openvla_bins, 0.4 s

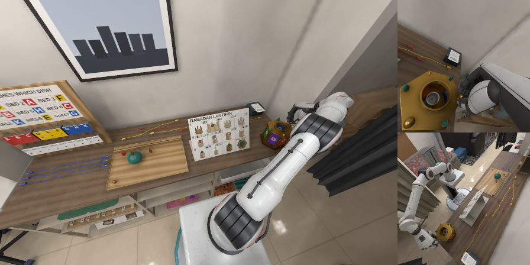R 648 -75 922, -1 66 75, 0 -75 66, 9, tips 20 52 176, 34 81 177, 8 83 177, -14 61 80, -31 59 72. Base. Head -15 48. Camera 1597, 0 -67 -74

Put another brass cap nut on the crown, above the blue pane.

127 134 132 128 128 128 0 128 128 128 128 128 128 128 128 128 128 128 128 128 128 128 128 128 128 128 128
